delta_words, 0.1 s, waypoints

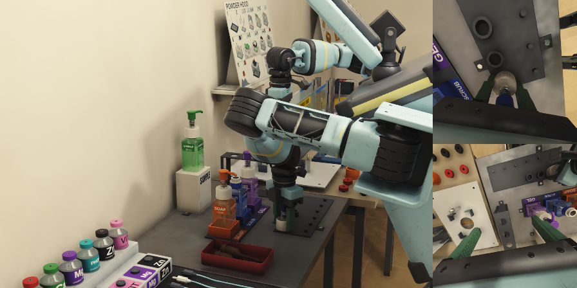R 195 455 1775, 0 100 -1, -40 0 -91, 110. L 182 687 1525, 0 100 0, 55 0 -83, 43. Base. Camera 1491, -1 28 96, 100 2 0

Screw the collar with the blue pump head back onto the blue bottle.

R tipaway 0 L up 27 ccw 6 close 11 B500501500
